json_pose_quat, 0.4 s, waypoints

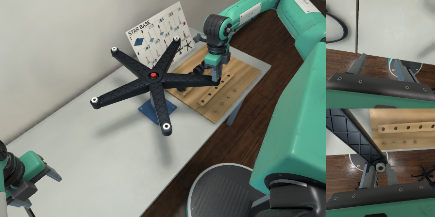R 370 -237 260, -20 0 -98, -7 -100 1, 27. L 576 420 338, 0 -1 -100, -20 -98 0, 72. Base. Camera 243 350 843, 32 -47 -82, -85 -52 -3
{"right": {"position": [0.370, -0.237, 0.260], "rotation": [0.002, 0.995, -0.035, -0.098], "gripper": 0.027}, "left": {"position": [0.576, 0.420, 0.338], "rotation": [0.003, 0.995, -0.103, 0.001], "gripper": 0.072}, "base": [0.000, 0.000, 0.000]}

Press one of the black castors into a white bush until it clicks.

{"right": {"position": [0.369, -0.238, 0.259], "rotation": [-0.001, 0.995, -0.034, -0.093], "gripper": 0.036}}
